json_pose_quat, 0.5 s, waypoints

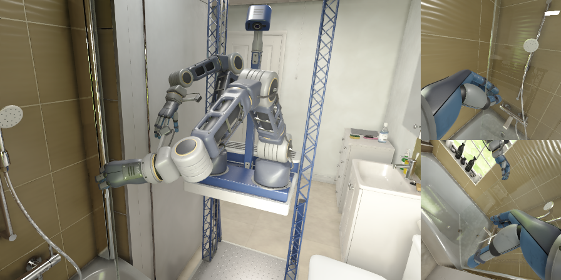R 405 -220 1160, 0 0 -100, 100 0 0, 81, tips 13 -10 103, 18 89 104, 3 90 105, -11 90 102. L 783 -148 1158, -32 -80 -50, -88 45 -16, 2, tips 13 -32 104, 17 -46 104, 3 -46 104, -11 -47 102. Camera 1204 286 1422, -88 -38 -29, -40 92 3
{"right": {"position": [0.405, -0.220, 1.160], "rotation": [0.000, -0.707, -0.707, 0.000], "gripper": 0.081, "thumb": [0.013, -0.010, 0.103], "index": [0.018, 0.089, 0.104], "middle": [0.003, 0.090, 0.105], "ring": [-0.011, 0.090, 0.102]}, "left": {"position": [0.783, -0.148, 1.158], "rotation": [0.384, 0.419, -0.760, 0.316], "gripper": 0.002, "thumb": [0.013, -0.032, 0.104], "index": [0.017, -0.046, 0.104], "middle": [0.003, -0.046, 0.104], "ring": [-0.011, -0.047, 0.102]}}

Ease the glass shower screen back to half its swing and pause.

{"right": {"position": [0.406, -0.220, 1.160]}, "left": {"position": [0.829, -0.195, 1.158], "rotation": [0.390, 0.383, -0.774, 0.319], "gripper": 0.000, "thumb": [0.014, -0.042, 0.101], "index": [0.018, -0.041, 0.103], "middle": [0.004, -0.045, 0.104], "ring": [-0.011, -0.045, 0.102]}}
